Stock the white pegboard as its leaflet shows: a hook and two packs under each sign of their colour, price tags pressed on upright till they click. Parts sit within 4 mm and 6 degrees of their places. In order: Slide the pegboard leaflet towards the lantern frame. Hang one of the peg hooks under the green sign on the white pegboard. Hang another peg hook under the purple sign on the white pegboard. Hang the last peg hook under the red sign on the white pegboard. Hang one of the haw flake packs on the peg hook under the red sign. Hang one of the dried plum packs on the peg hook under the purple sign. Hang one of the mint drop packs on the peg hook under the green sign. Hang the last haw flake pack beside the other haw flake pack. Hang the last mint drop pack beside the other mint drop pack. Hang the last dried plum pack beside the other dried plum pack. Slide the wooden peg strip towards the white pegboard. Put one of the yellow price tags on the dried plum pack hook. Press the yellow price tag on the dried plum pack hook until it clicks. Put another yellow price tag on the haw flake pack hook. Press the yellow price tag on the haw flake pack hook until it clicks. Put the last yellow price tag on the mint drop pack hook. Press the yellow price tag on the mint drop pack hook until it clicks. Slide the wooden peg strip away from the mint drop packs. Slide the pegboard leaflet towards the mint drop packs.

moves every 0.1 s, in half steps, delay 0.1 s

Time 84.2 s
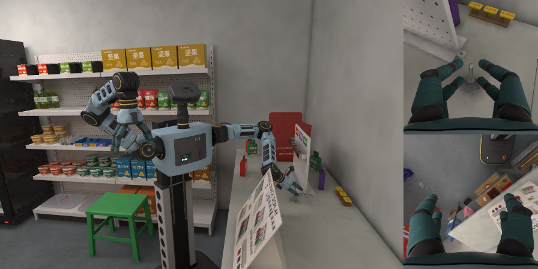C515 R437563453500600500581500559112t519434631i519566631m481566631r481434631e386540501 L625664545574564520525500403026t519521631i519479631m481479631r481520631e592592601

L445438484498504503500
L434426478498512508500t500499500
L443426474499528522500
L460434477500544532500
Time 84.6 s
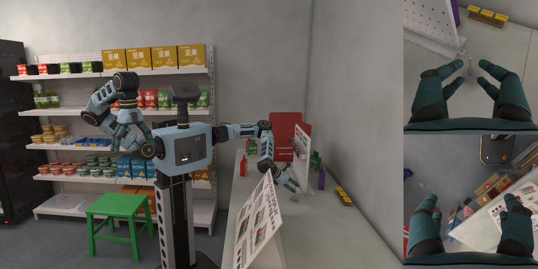C515 R437563453500600500581500559112t519434631i519566631m481566631r481434631e386540501 L618655542573566517523500403025t519521631i519480631m481479631r481520631e592590602

L479444481503554543500
L492450486503560546500
L502456492507562548500
L509460496508562546500
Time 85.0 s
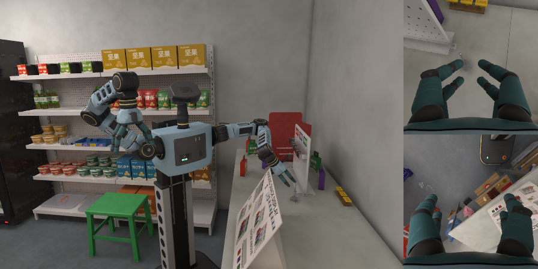C515 R437563453500600500581500559112t519434631i519566631m481566631r481434631e386540501 L612645538560580500495504400025t519520631i519480631m481479631r481520631e589589613

L513464501511562545500
L515468506513560545500
L518474513515562541500
L522482518516562540500
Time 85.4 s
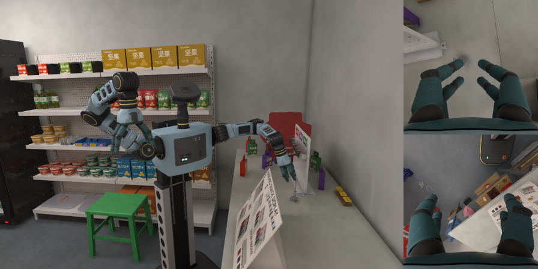C515 R437563453500600500581500558112t519434631i519566631m481566631r481434631e386540500 L614640538534593489459504409024t519520631i519480631m481479631r481520631e586590620

L524492526519558534500
L524500530520552530500
L523510536517544522500
L520516537516536516500
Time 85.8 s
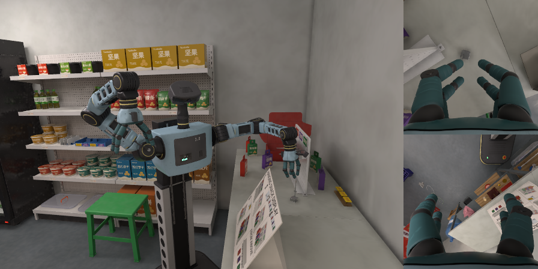C515 R437563453500600500581500559112t519434631i519566631m481566631r481434631e386540501 L617638541509599492430501428024t519520631i519480631m481479631r481520631e587588618

L515518534512526511500
L510516527510516506500
L506510517505508503500
hold
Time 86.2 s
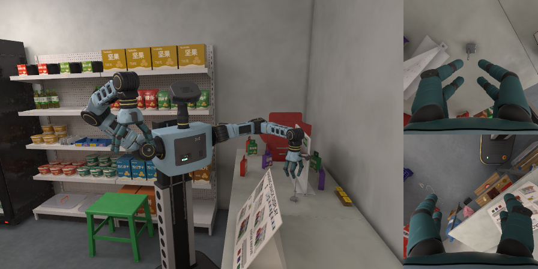C515 R437563453500600500581500559112t519434631i519566631m481566631r481434631e386540501 L620641547500600499419499442024t519520631i519480631m481479631r481520631e587588617

hold
hold
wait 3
L497528501
L498558499
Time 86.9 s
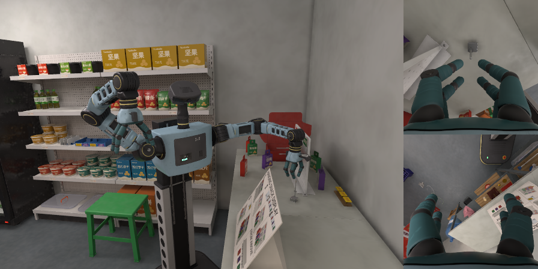C515 R437563453500600500581500559112t519434631i519566631m481566631r481434631e386540501 L621642548500600500418500443024t519520631i519480631m481479631r481520631e587589617

L498588499
L500600500499500497500
Re501500498 L499596502e505504491
L498582503
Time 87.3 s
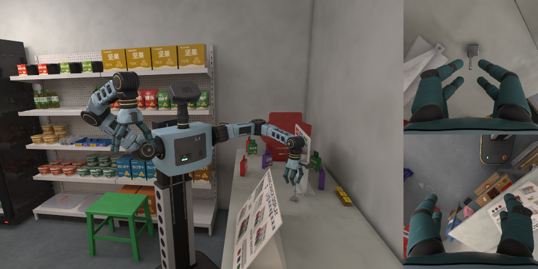C515 R437563453500600500581500559112t519434631i519566631m481566631r481434631e386540501 L621652548499600501418500443024t519520631i519480631m481479631r481520631e588590616

L499556502
L499534502
L499516502
hold
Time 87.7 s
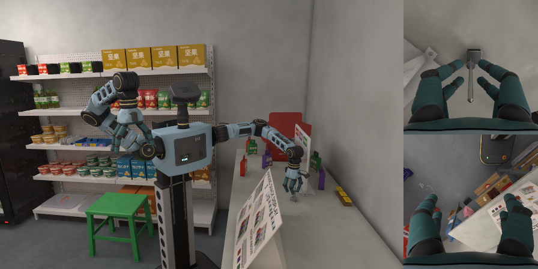C515 R437563453500600500581500558112t519434631i519566631m481566631r481434631e386540500 L621666548500600500418501443024t519520631i519480631m481479631r481520631e588590614

hold
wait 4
Lt500495500i500504500m500505500r500495500
hold
Lt500495500i500504500
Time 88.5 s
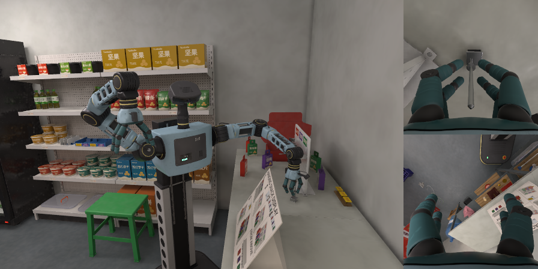C515 R437563453500600500581500559112t519434631i519566631m481566631r481434631e386540500 L621666548501600500418501443023t519519631i519480631m481480631r481520631e588590614

Lt500495500i500504500m500505500r500495500
Lt500495500i500504500m500505500r500495500
Lt500495500i500504500m500505500
Lt500495500i500504500m500505500r500495500
